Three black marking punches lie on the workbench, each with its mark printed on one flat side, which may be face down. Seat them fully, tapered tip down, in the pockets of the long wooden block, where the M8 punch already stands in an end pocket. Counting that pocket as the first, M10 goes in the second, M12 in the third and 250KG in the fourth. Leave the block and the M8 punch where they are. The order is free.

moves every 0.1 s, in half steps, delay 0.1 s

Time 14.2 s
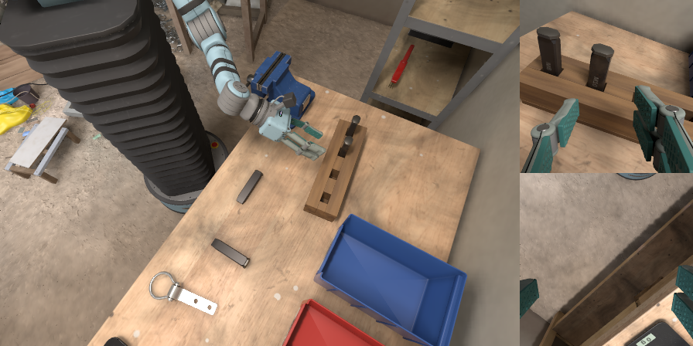C565 R358605276500600500597500525120e344566331 L526641338583552480490479403054e458612406

L433504479483454559500
L432506477483454559500
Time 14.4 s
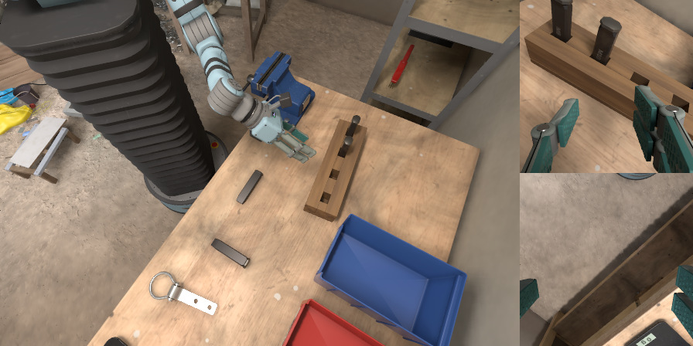C565 R358605276500600500597500525120e344566331 L518641335573567488509472404054e457610400

L433504476483454559500
L436506477483456559500
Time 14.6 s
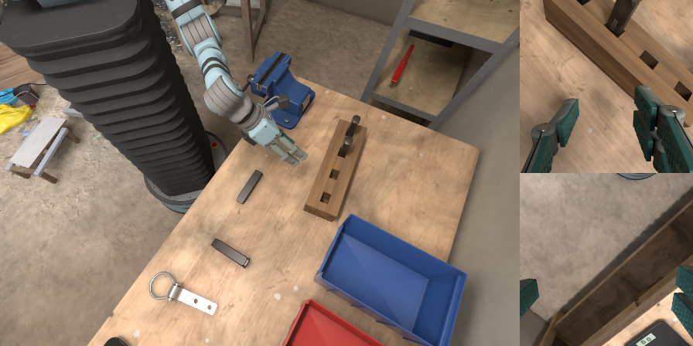C565 R359605276500600500597500525120e344566331 L513642334563578493526471408054e458606393

L435508475481456560500
L437510475481456560500
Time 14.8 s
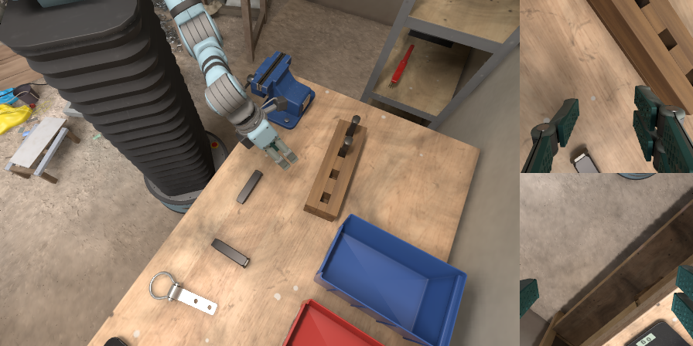C565 R358605276500600500597500525120e344566331 L504643331542591497550473418054e460603388

L441512473481456560500
L442516472482458558500
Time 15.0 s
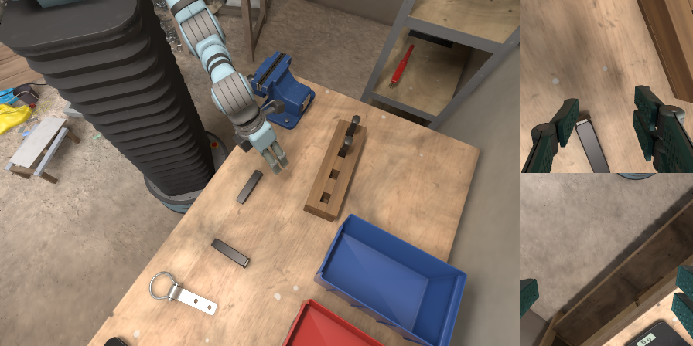C565 R358605276500600500597500525120e344566331 L498644328524597496567480428054e462599386

L454518477485468545500
L472516487491480530500
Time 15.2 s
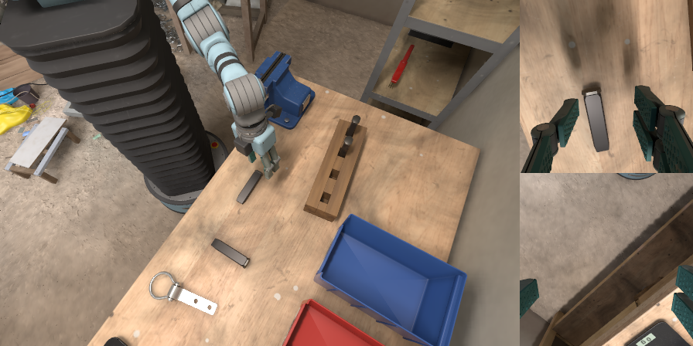C565 R359605276500600500597500525120e344566331 L492646325505600492580491440054e465597384

L487508493494490515500
hold
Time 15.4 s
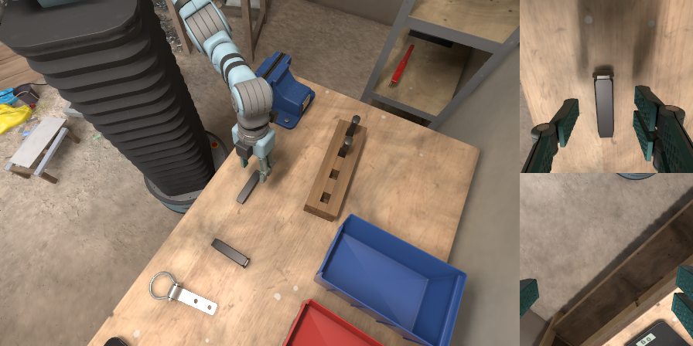C565 R359605276500600500597500525120e344566331 L489648324494599488585499447054e466596384

hold
L500500500
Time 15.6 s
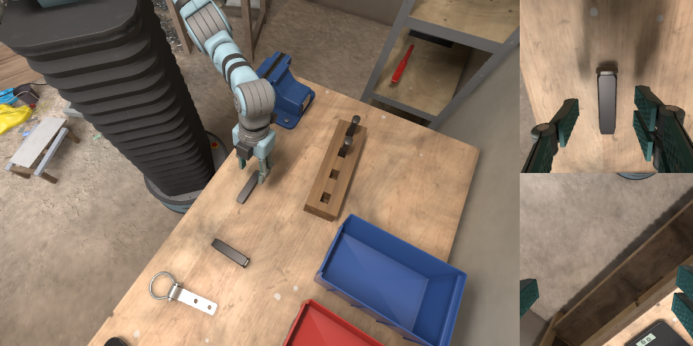C565 R359605276500600500597500525120e344566331 L488648323492599487586500448054e466596385

L500504500
L499520496
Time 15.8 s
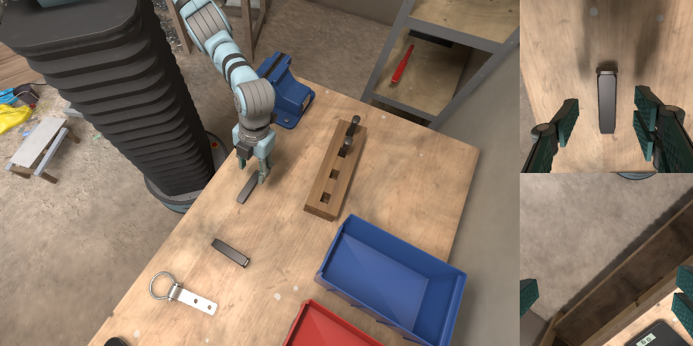C565 R358605276500600500597500525120e344566331 L488648323492599487586500448054e466596385

L497538492500498500490
L495548491
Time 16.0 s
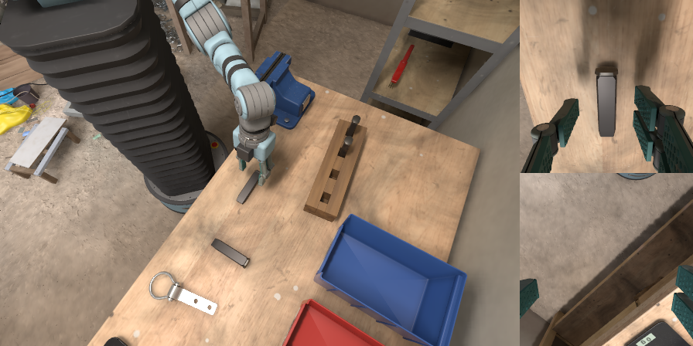C565 R359605276500600500597500525120e344566331 L488651323492599487586500448054e466596384

L495548494500500500480
L496538495
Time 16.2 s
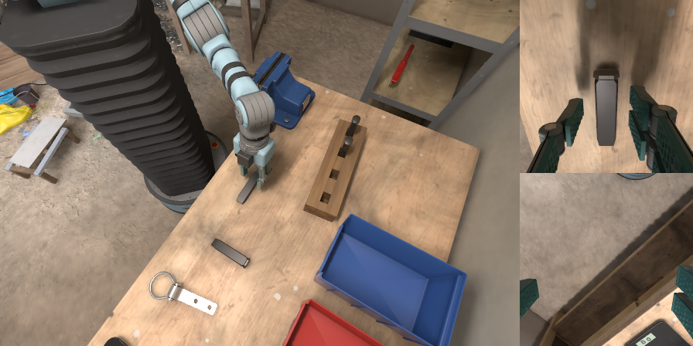C565 R359605276500600500597500525120e344566331 L487656322491599487586501449039e465595383

L498522497
hold
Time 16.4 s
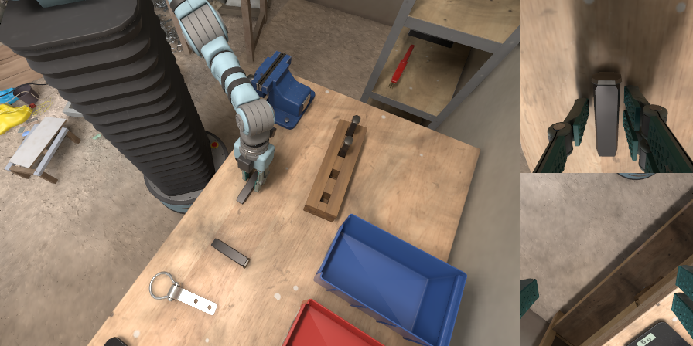C565 R359605276500600500597500525120e344566331 L487660321491599488586501448034e464594381

L500502500
hold
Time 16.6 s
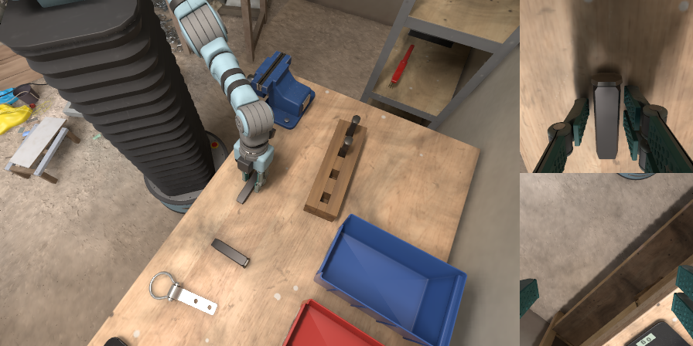C565 R359605276500600500597500525120e344566331 L487661321492599487586501448034e464594381

L500500500499500498483
hold
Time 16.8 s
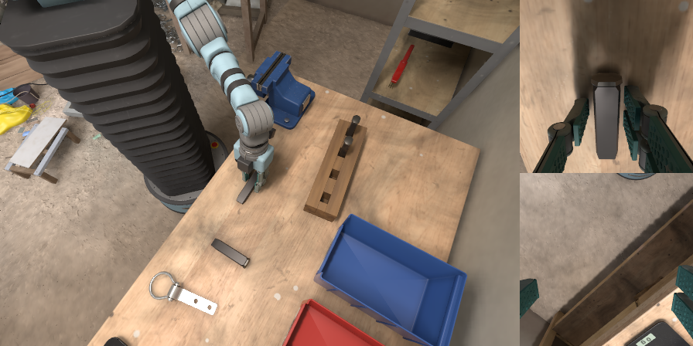C565 R358605276500600500597500525120e344566331 L487661321492599487586500449034e464594381

hold
hold
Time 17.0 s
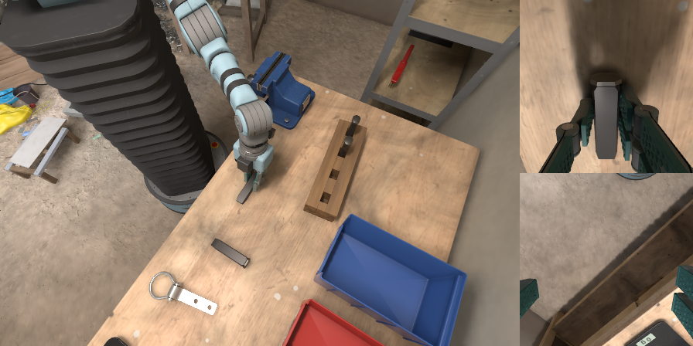C565 R359605276500600500597500525120e344566331 L487661321492599487586500448024e464595381

hold
hold
L503482500502500499500
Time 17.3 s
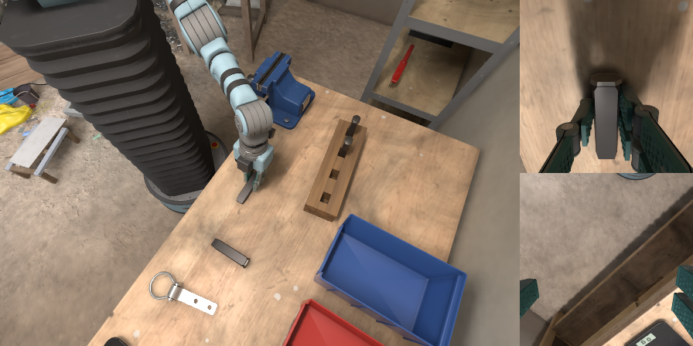C565 R358605276500600500597500525120e344566331 L487661321492599487586500448024e464595381

L507462502502504493500
L520432502507516479500
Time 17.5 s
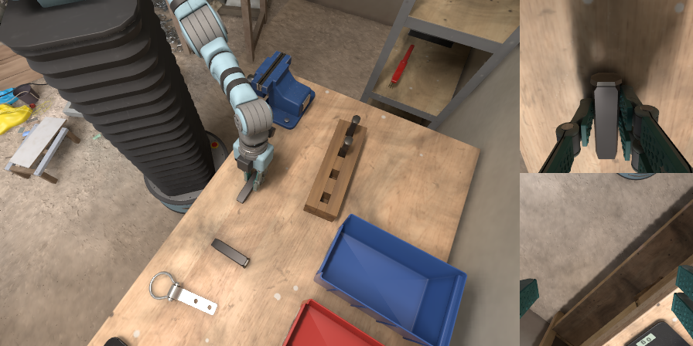C565 R359605276500600500597500525120e344566331 L487658321493599488586499448024e464595382

L532414505511526466500
L541416506515534455500
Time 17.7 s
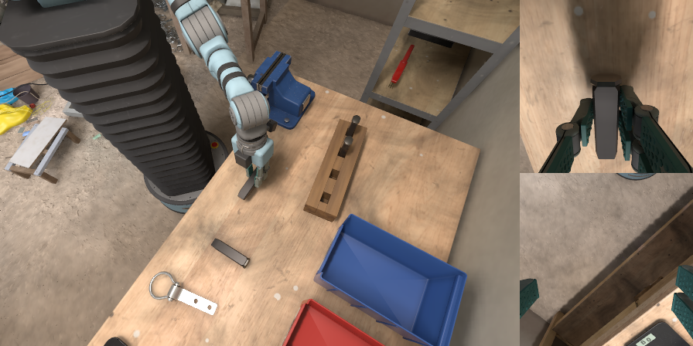C565 R359605276500600500597500525120e344566331 L490651321502599490582493442024e463596382

L546432507518538448500
L548448506518538445500
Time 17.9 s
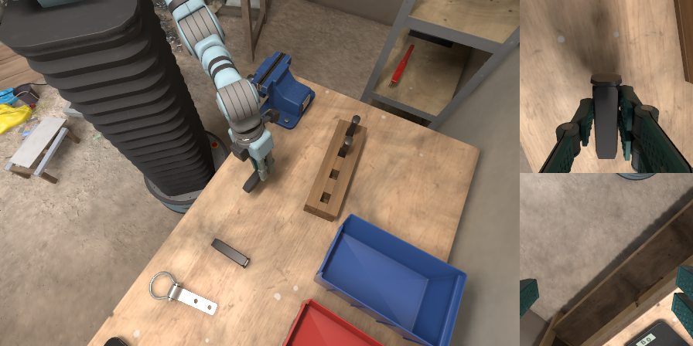C565 R359605276500600500597500525120e344566331 L494643322517598494571483432024e462596381

L552454505518538442500
L552462505517540444500
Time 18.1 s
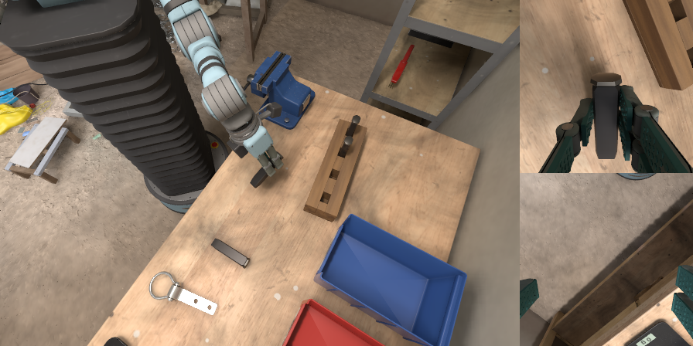C565 R358605276500600500597500525120e344566331 L500638323536593497557475422024e459597380

L551466506518540445500
L553470507518540445500
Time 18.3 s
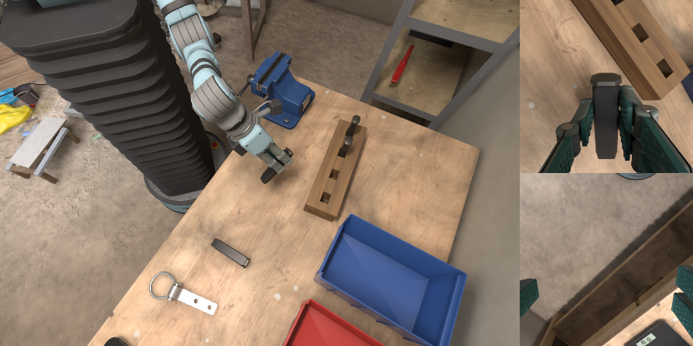C565 R359605275500600500597500525120e344566331 L505635323553585496540470413024e456599381

L552472505517540444500
L554476504516540442500
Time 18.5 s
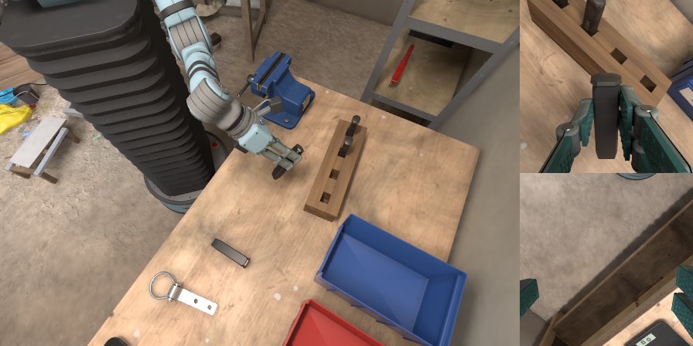C565 R359605276500600500597500525120e344566331 L511632324567573492522470407024e454602384

L555480502518540442500
L558484500518540442500
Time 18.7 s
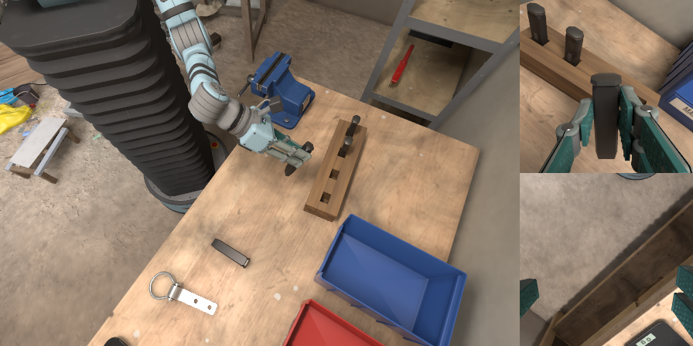C565 R359605276500600500597500525120e344566331 L517630324580559486503473404024e453605388

L560488499517540444500
L569496497517540444500
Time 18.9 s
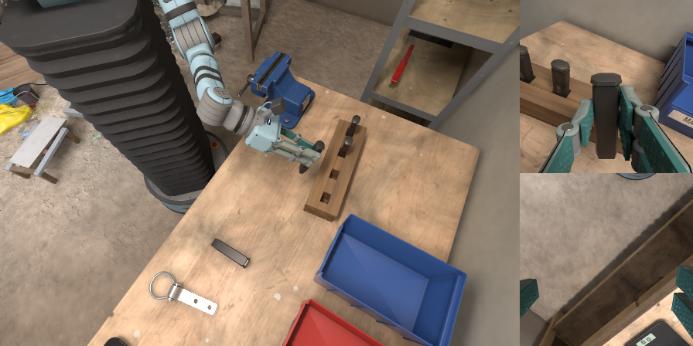C565 R359605276500600500597500525120e344566331 L523629324587543478485481403024e453608392

L571506493516538449500
L552514492511528466500
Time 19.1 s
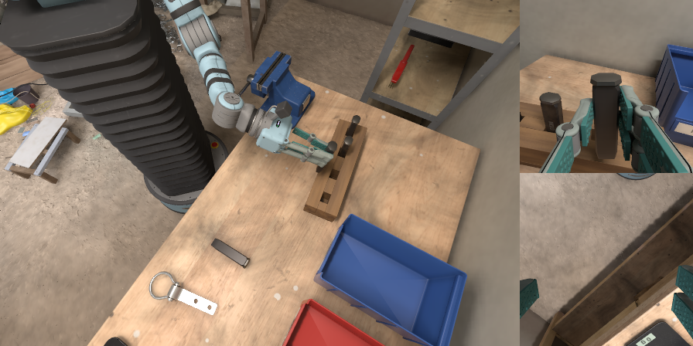C565 R359605276500600500597500525120e344566331 L531629323591527468469491405024e456609397

L534516491506516482500
L515508496503506495500
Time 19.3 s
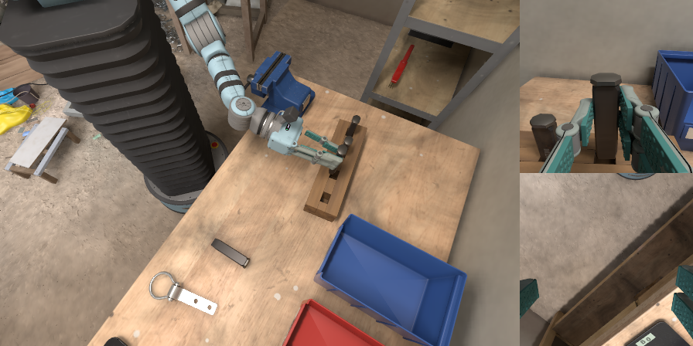C565 R359605276500600500597500525120e344566331 L536631322590518461460499408024e459609399

hold
hold
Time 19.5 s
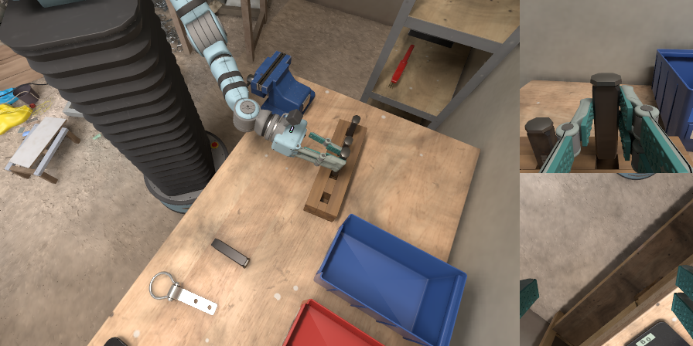C565 R359605276500600500597500525120e344566331 L537632322590518460459500409024e460608398

hold
hold
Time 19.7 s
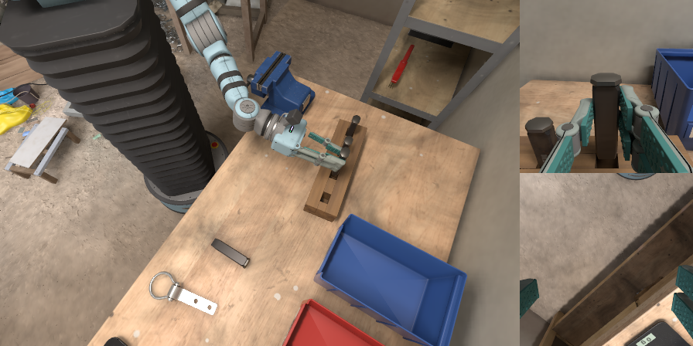C565 R359605276500600500597500525120e344566331 L537632322590518460459500409024e460608398

L500498500
L500502500499500498500
